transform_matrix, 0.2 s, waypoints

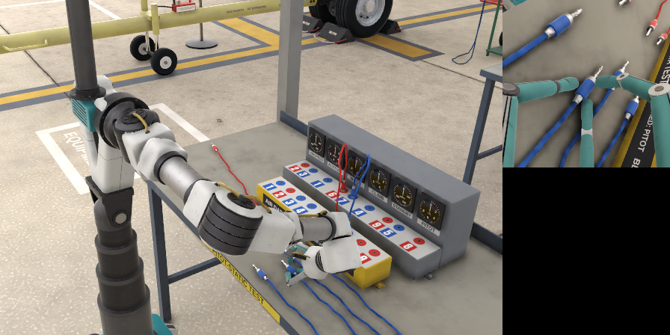R 365 -385 17, 10 72 -69, 91 22 36, 25, tips 0 -18 199, 17 10 200, -16 10 199. Base. Camera -407 -1311 1020, 49 72 -49, 83 -56 1
matrix: -0.404 0.910 0.097 0.365 0.658 0.215 0.722 -0.385 0.635 0.356 -0.686 0.017; gripper: 0.025; thumb: 0.000 -0.018 0.199; index: 0.017 0.010 0.200; middle: -0.016 0.010 0.199
base: 0.000 0.000 0.000

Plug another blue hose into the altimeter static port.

matrix: -0.407 0.908 0.100 0.366 0.658 0.216 0.721 -0.384 0.633 0.359 -0.686 0.014; gripper: 0.018; thumb: 0.000 -0.015 0.200; index: 0.012 0.007 0.200; middle: -0.013 0.007 0.200
